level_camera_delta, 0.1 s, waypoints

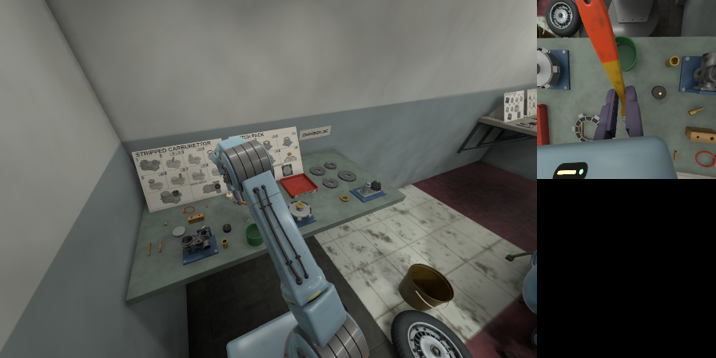R -113 507 527, 32 82 -47, -82 -1 -58, 12. Camera 1467, 0 60 80, 100 0 0

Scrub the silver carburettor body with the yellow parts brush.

R525482465467526482488
